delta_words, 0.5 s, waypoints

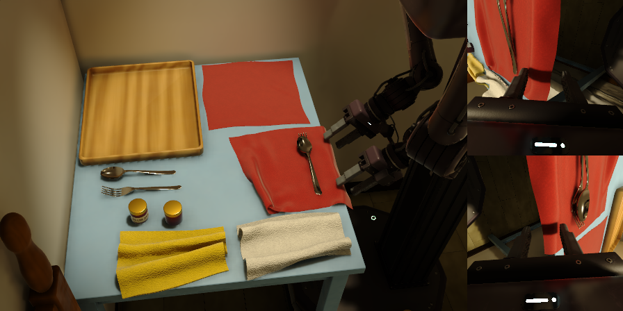R 272 1036 964, -70 71 -9, -70 -70 -8, 46. L 289 1040 809, -70 71 -8, 70 71 8, 54. Base. Camera 1039, 0 75 66, 100 0 0

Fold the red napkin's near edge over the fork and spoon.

R left 20 down 2 near 3 tipaway 0 L left 23 near 3 tipaway 0 B500499500
